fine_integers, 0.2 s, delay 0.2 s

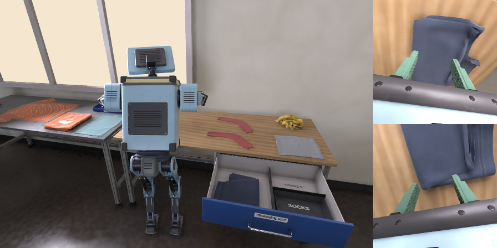R 485 13 330, 14 22 -96, 98 -19 9, 66. L 522 211 323, 7 -16 -99, 98 -17 9, 65. Base. Camera -1294 -332 1031, 90 8 -44, 7 -100 -3
48469,1256,32976,-23295,-19404,-3836,6635,52153,21082,32290,22894,19060,-736,6470,0,0,0

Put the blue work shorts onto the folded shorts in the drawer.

46815,2314,29057,-23365,-19450,-3666,6329,50221,20911,28453,22909,19052,-750,6269,-7,-14,-1
